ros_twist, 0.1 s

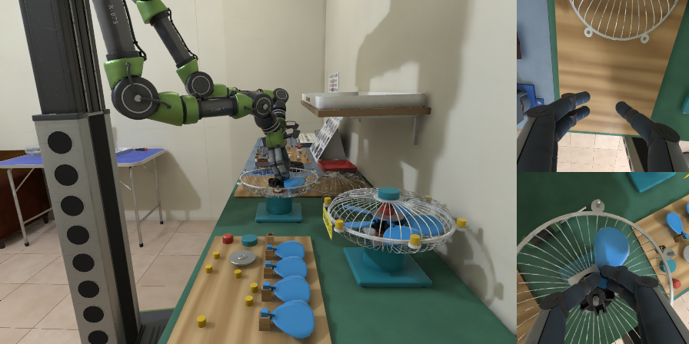R 514 -84 146, 17 -29 -94, -56 -82 14, 2, tips 0 -11 144, 12 6 146, -12 11 147. L 557 266 143, 0 0 -100, -18 -98 1, 36, tips 0 27 146, 12 -26 146, -12 -26 147. Base. Camera 335 -1019 407, 10 96 -25, 99 -11 -3

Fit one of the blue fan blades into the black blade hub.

right_twist: {linear: {x: 0.003, y: 0.011, z: -0.005}, angular: {x: -0.30, y: 0.15, z: -0.01}}
right_gripper: {position: 0.000}
right_thumb: {thumb_x: 0.000, thumb_y: 0.000, thumb_z: 0.000}
right_index: {index_x: 0.000, index_y: 0.000, index_z: 0.000}
right_middle: {middle_x: 0.000, middle_y: 0.000, middle_z: 0.000}
left_twist: {linear: {x: 0.000, y: 0.000, z: 0.000}, angular: {x: 0.00, y: 0.00, z: 0.00}}
left_gripper: {position: 0.035}
left_thumb: {thumb_x: 0.000, thumb_y: 0.000, thumb_z: 0.000}
left_index: {index_x: 0.000, index_y: 0.000, index_z: 0.000}
left_middle: {middle_x: 0.000, middle_y: 0.000, middle_z: 0.000}
cmd_vel: {linear: {x: 0.000, y: 0.000}, angular: {z: 0.00}}
